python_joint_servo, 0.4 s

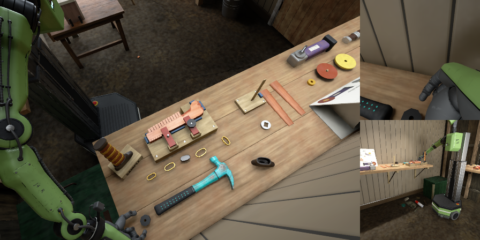R joints -44 76 39 30 152, 250 -773 872, 52 27 -81, 32 -94 -11, 35, tips 15 12 124, 15 81 125, 6 43 74, -10 40 66. Torso joints 720. Base. Camera 400 -778 1623, 10 42 -90, 97 -25 -1
arm.servo_j([-0.771, 1.323, 0.682, 0.521, 2.657])
arm.gripper.move(0.035)
arm.move_thumb(0.015, 0.012, 0.124)
arm.move_index(0.015, 0.081, 0.125)
arm.move_middle(0.006, 0.043, 0.074)
arm.move_ring(-0.010, 0.040, 0.066)
torso.move(0.720)
base.move(0.000, 0.000, 0.000)

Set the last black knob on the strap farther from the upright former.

arm.servo_j([-0.705, 1.272, 0.765, 0.337, 2.594])
arm.move_middle(0.006, 0.044, 0.074)
torso.move(0.722)
